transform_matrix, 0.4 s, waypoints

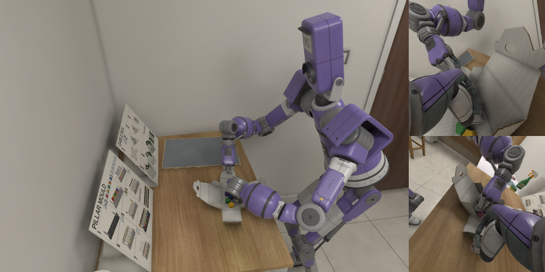R 438 -114 43, -2 -13 -99, 21 97 -13, 0, tips 18 38 105, 19 53 105, 7 44 68, -10 40 59. L 439 17 0, -1 -14 -99, 14 98 -14, 10, tips 17 -29 107, 18 -65 108, 6 -43 74, -10 -40 66. Base. Camera 683 949 948, -10 -84 -54, -99 13 -3
right matrix: -0.977 0.210 -0.024 0.438 0.211 0.969 -0.132 -0.114 -0.004 -0.134 -0.991 0.043; gripper: 0.000; thumb: 0.018 0.038 0.105; index: 0.019 0.053 0.105; middle: 0.007 0.044 0.068; ring: -0.010 0.040 0.059
left matrix: -0.990 0.139 -0.015 0.439 0.140 0.981 -0.137 0.017 -0.005 -0.137 -0.991 0.000; gripper: 0.010; thumb: 0.017 -0.029 0.107; index: 0.018 -0.065 0.108; middle: 0.006 -0.043 0.074; ring: -0.010 -0.040 0.066
base: 0.000 0.000 0.000

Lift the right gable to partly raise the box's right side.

right matrix: -0.977 0.213 -0.027 0.439 0.215 0.968 -0.133 -0.104 -0.002 -0.135 -0.991 0.063; thumb: 0.019 0.046 0.101; index: 0.020 0.047 0.102; middle: 0.007 0.044 0.063; ring: -0.010 0.042 0.056
left matrix: -0.992 0.128 -0.017 0.439 0.129 0.983 -0.134 0.017 0.000 -0.135 -0.991 -0.004; gripper: 0.013; thumb: 0.016 -0.025 0.109
